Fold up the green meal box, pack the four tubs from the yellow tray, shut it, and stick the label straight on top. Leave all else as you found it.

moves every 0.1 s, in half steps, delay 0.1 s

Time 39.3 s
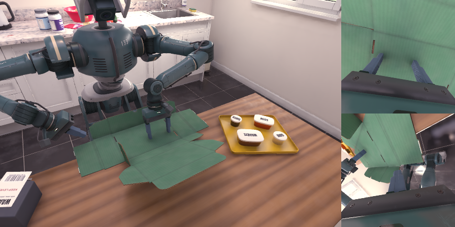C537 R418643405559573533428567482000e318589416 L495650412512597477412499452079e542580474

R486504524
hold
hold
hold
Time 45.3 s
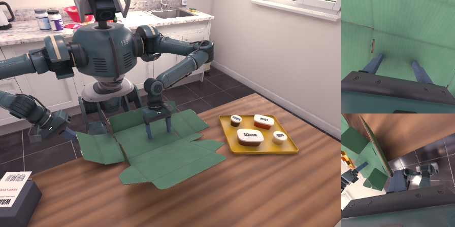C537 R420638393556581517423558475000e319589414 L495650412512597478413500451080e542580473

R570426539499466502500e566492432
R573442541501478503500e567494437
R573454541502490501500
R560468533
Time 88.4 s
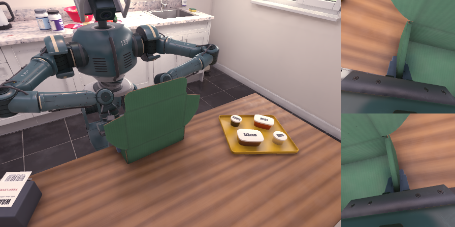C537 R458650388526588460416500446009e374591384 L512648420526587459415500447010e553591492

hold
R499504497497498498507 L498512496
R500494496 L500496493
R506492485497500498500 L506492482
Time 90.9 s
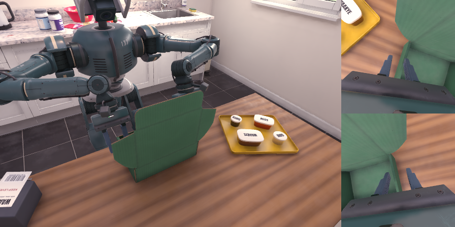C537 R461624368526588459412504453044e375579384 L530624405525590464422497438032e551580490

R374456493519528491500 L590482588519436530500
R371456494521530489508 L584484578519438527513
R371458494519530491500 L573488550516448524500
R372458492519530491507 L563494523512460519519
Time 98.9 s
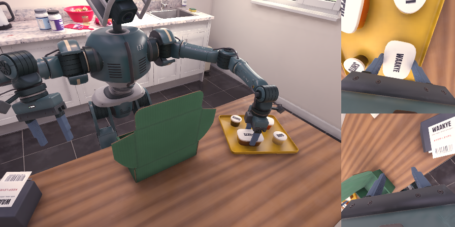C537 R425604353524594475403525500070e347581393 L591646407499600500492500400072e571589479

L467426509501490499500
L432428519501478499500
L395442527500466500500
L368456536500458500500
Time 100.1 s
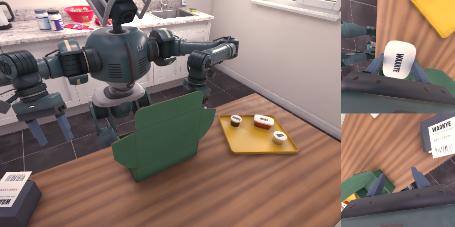C537 R425604354524594475403525500070e347581393 L526621414500600500550500413072e568576474

L405528439
L437530458
L464524477
L487514490
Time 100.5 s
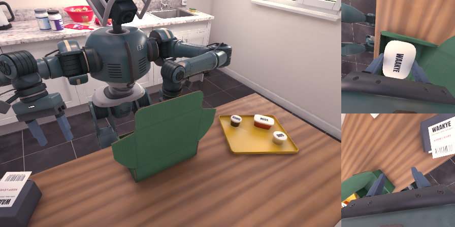C537 R425604353524594475403525500070e347581393 L506626401500600501551500414072e556577456

hold
L499500499
hold
L500500500
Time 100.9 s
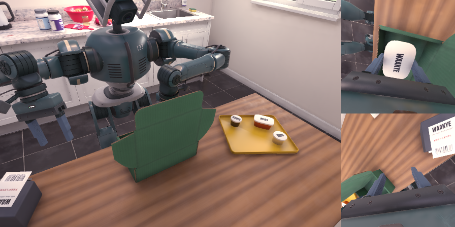C537 R425604353524594475403525500070e347581393 L504628400500600500551500414072e554578454

L500510500e501498501
L500526500
L500548500
L500564500
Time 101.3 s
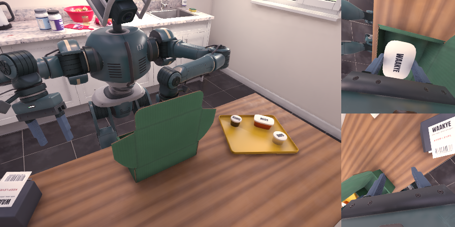C537 R425604353524594475403525500070e347580393 L504630400500600500551500414072e555579454

L501568501
L500558500
L500540500
L500522500500500500511
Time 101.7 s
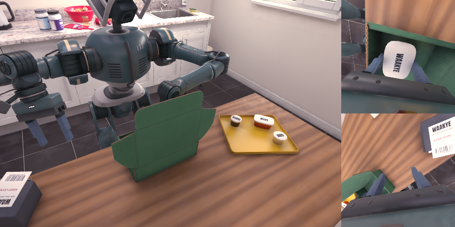C537 R425604353524594475403525500070e347581393 L504643400500600500551500414072e555585454

L500508500
hold
hold
L500498500
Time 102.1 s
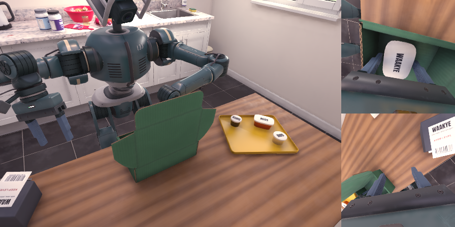C537 R425604353524594475403525500070e347581393 L504646400500600500551500414083e555587454

L500486500
L501468501
L506442503
L513418507
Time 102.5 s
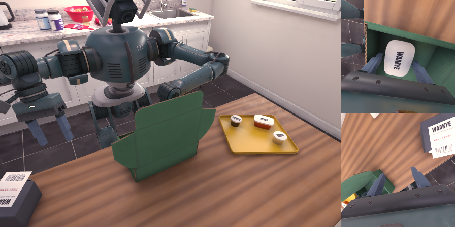C537 R425604353524594475403525500070e347581393 L504642400500600500551500414083e555586454

L534414520
L558422536
L586446556
L605470571
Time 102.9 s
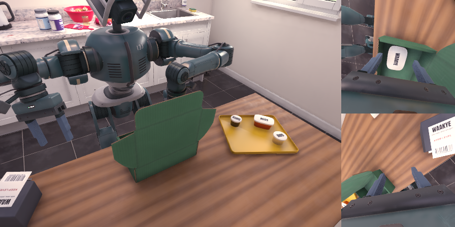C537 R425604353524594475403525500070e347581393 L513625405500600500551500414083e559578460

L619488574501504501500
L625496568501510501500e549504617
L631502554500522500500
L635506539500534500500
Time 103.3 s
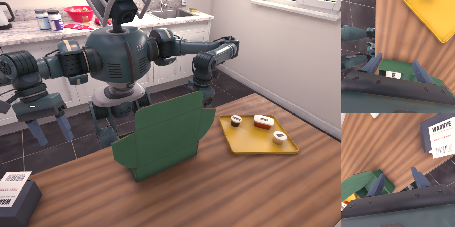C537 R425604353524594475403525500070e347581393 L537623420499600500547500412083e571578483

L641510527500544500500
L643512520500548500500
L644512519501550499500
L644512519501550499500
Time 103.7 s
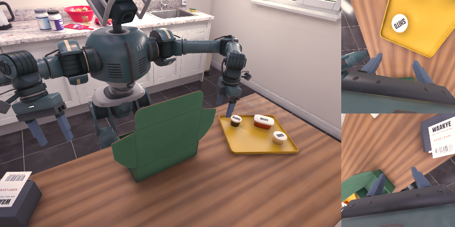C537 R425604353524594475403525500070e347581393 L567625426499600499518500402083e575582498

L644512519500550500500
L645512517500550500500e500498497
L641510516499548499500
L629508514499544499500
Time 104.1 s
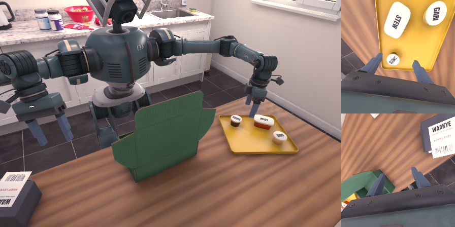C537 R425604354524594475403525500070e347581393 L597627431499600500483500401083e576583502

L599508510499534499500
L565504504500524497500
L533502499
L510500499500504497500
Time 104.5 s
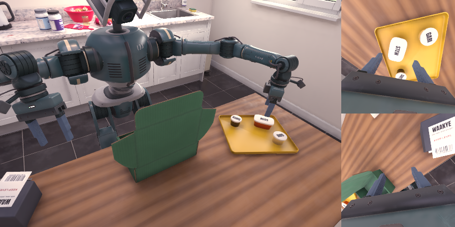C537 R425604353524594475403525500070e347580393 L615629434499600500462500408083e575583496

hold
hold
L501520499500502500500
L503542503
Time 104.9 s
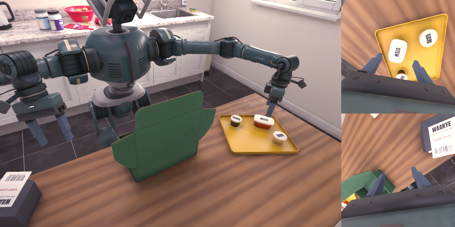C537 R425604353524594475403525500070e347580393 L615629433500600500461500408083e575583496

L504566504500502500500
L503576503500502500500
L501566501
L500544500499502501497
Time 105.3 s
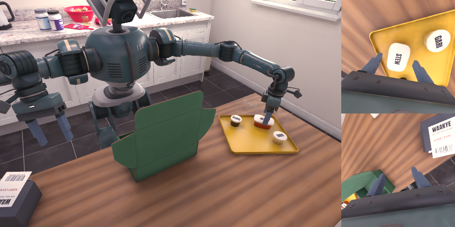C537 R425604353524594475403525500070e347580393 L616642434500600501460501408083e575587496

L500520500
L501506501500500500497
L500500500500500500497
L500500500500500500497
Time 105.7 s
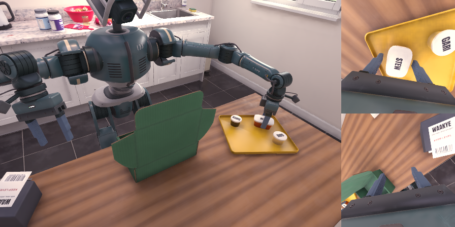C537 R425604353524594475403525500070e347580393 L616646434500600500459500409077e575589496

L500498500500500500497
L500498500500500500497
L500500500500500500497
L500500500500500500497
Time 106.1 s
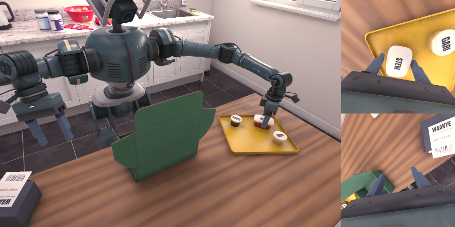C537 R425604353524594475403525500070e347580393 L616646434500600500459500409071e575589496

L500500500500500500497
L500500500500500500497
L500500500500500500497
L500500500500500500497
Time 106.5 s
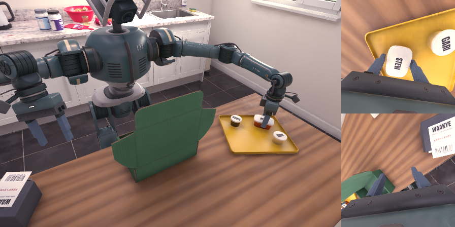C537 R425604353524594475403525500070e347580393 L616646434500600500459500409065e575589496

L500500500500500500497
L500500500500500500497
L500500500500500500497
L500500500500500500497
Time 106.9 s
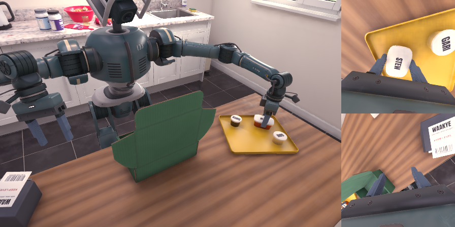C537 R425604353524594475403525500070e347580393 L616646434500600500459500409059e575589496

L500500500500500500497
hold
L500500500500500500497
L500498500
L500486500
L497468500
L490446498499496499500
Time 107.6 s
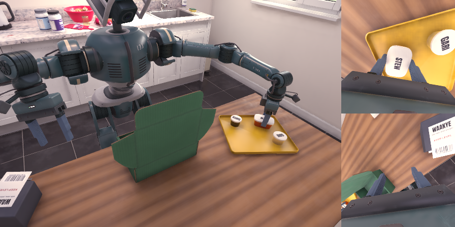C537 R425604353524594475403525500070e347580393 L616645434500600500459500409058e575589496

L475432497500490500500
L441436491500480500500
L405450486500468500500
L379466484501460499500e501484527
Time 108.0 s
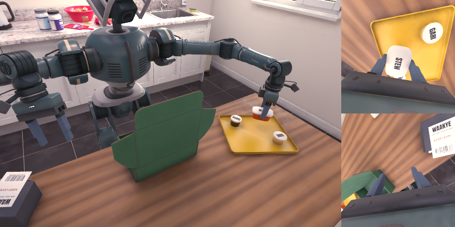C537 R425604353524594475403525500070e347580393 L608632433500600499469500405058e576585499

L364474481503454500500
L355478480501450501500
L352478480501450501500
L353478478500450500500
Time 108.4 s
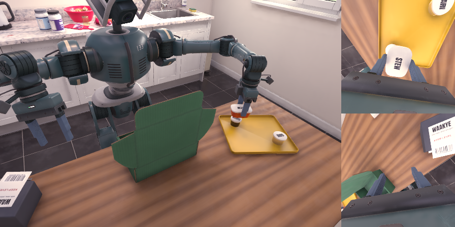C537 R425604353524594475403525500070e347581393 L580627428501600500501500400058e576583502

L353476478500450500500
L355478477500450500500
L356480475501454501500e485474433
L360484466500462503500
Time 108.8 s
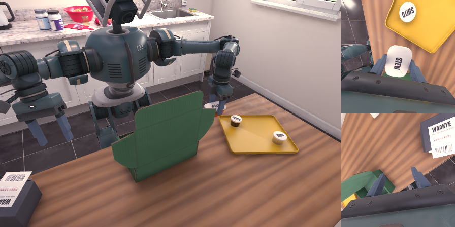C537 R425604353524594475403525500070e347581393 L550622424501600500535500407058e575581495

L362488453499472501500
L366498440500484500500
L369502429
L374504425
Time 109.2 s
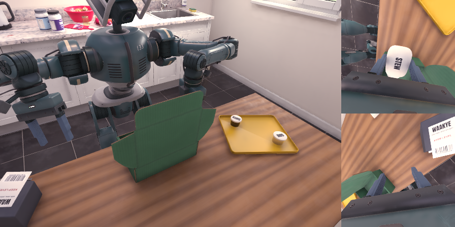C537 R425604353524594475403525500070e347581393 L522620413501600500551500414058e568576475

L374504425
L374506425
L381508426
L395518435e406498427
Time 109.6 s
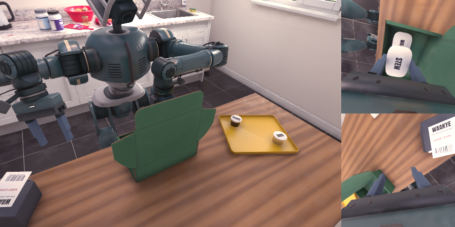C537 R425604353524594475403525500070e347581393 L496621398500600501551501414058e551575452

L414526447
L442526464497500500500
L468524478
L489514491
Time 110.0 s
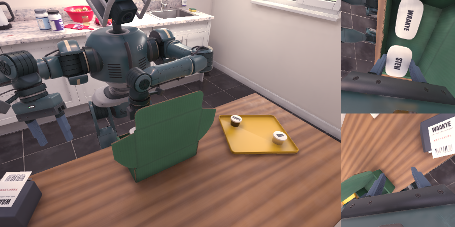C537 R425604353524594475403525500070e347581393 L480626388500600500551500414058e535575440

hold
hold
hold
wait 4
L500510500
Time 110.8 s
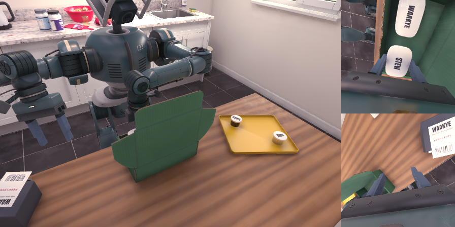C537 R425604353524594475403525500070e347581393 L480627387500600500551500414058e533576439

L500526500
L501550501
L500566503
L499568501
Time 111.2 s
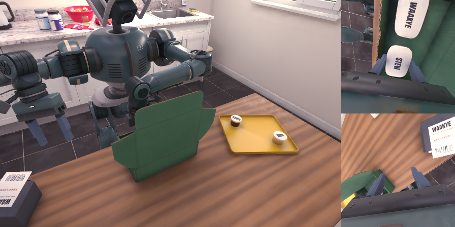C537 R425604353524594475403525500070e347581393 L480635387500600500551500414058e534579439

L500558500
L500540500
L500524500500500500511
L500508500
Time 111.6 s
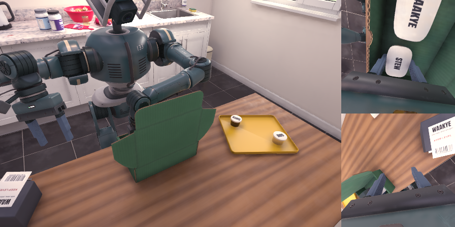C537 R425604353524594475403525500070e347581393 L480645387500600500551500414058e534585438

L500502500
hold
L500498500
L500486500
L501466501
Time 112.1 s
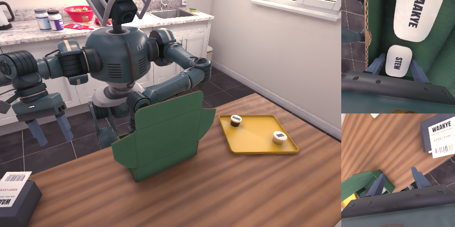C537 R425604353524594475403525500070e347581393 L480646387500600500551500414069e534586438

L506438503
L517416509
L541412525
L570424543500500500505
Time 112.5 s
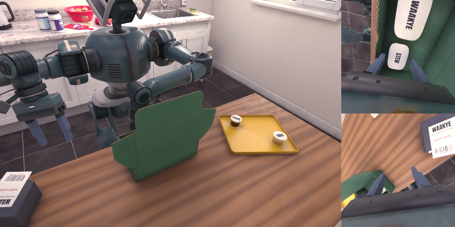C537 R425604353524594475403525500070e347581393 L481634388500600500551500414069e535580439

L601450561
L619476571501500501508
L630492580
L633496580503500500504
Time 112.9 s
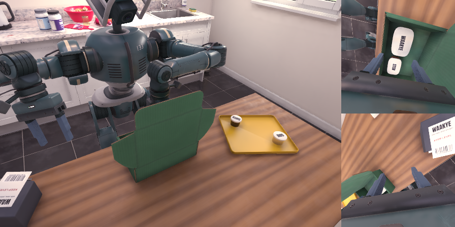C537 R425604353524594475403525500070e347581393 L500623400500600499551499414078e552575453

L633498580501502499500
L633500574500506497500
L632502553500522492500e544506600
L630504530500540486500e530502582
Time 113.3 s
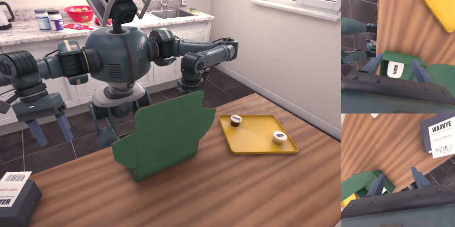C537 R425604353524594475403525500070e347581393 L527622416500600499549499413082e569577477

L626506503499558479500
L623508483496572473500
L623508472495580472500
L625508471493582470500
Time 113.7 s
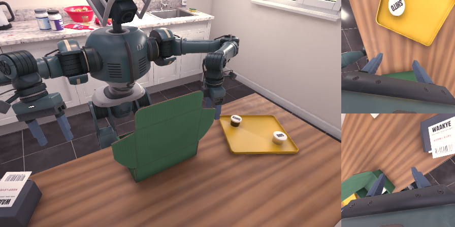C537 R425604353524594475403525500070e347581393 L553623418513599495513493401082e574578490

L630510473495578472500
L633512476495570474500
L643516484495560477500
L649518492495552480500
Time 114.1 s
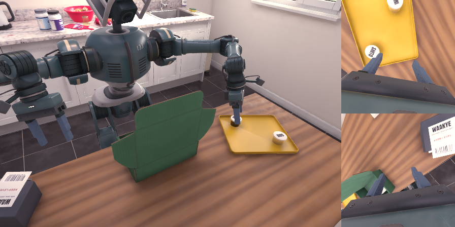C537 R425604353524594475403525500070e347581393 L580625413526595480459492409082e575581498

L647518496497546483500e501506521
L639518496496540484500
L606512494496530487500
L569508497497520491500
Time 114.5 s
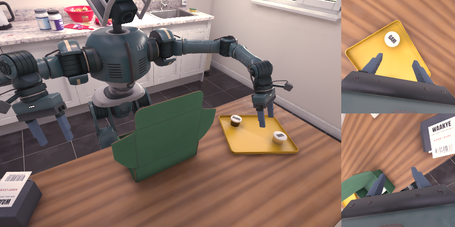C537 R425604353524594475403525500070e347581393 L610629413529591469430498428082e576583502

L534504498
hold
L501500499
hold
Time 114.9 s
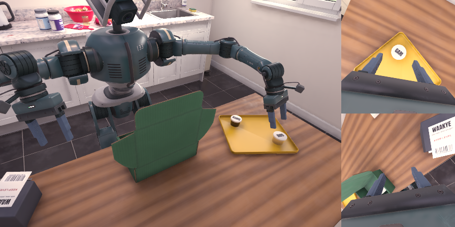C537 R425604353524594475403525500070e347581393 L619630413529589466424500435082e576585501

L500502497
L504512493
L510524487
L514540480
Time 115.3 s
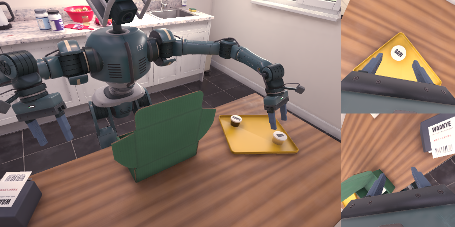C537 R425604353524594475403525500070e347581393 L620631412530589466424500435082e576585500

L517552475
L519554476
L517546480
L511534486
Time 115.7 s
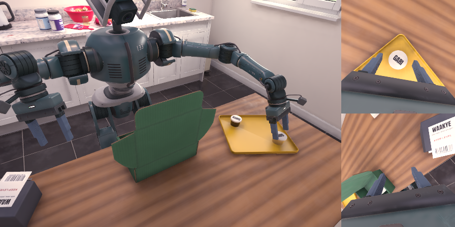C537 R425604353524594475403525500070e347581393 L624642407529589466424500435082e575588494

L507522490499502499497
hold
L501502499500500500497
hold
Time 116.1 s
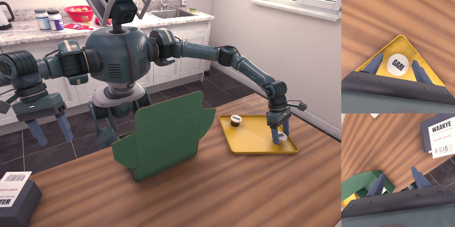C537 R425604353524594475403525500070e347581393 L625646406530589465424500435076e574591491

L500500500500500500497
hold
L500500500500500500497
hold
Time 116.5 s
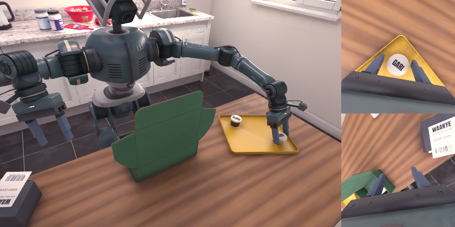C537 R425604353524594475403525500070e347581393 L625646406529589465424500435070e574591491

L500500500500500500497
hold
L500500500500500500497
hold
